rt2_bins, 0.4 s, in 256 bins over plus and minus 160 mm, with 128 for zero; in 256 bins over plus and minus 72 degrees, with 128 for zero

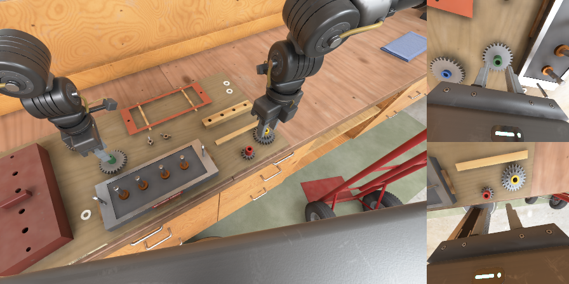R 411 -207 145, 0 0 -100, 42 -91 0, 35. L 446 254 89, 0 0 -100, -94 -35 0, 35. Base. Head -9 57. Camera 119 -11 566, 54 -9 -84, -16 -99 0

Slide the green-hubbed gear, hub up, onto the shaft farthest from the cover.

0 128 128 128 128 128 128 174 128 128 105 128 128 128 174 128 128 128 128 128
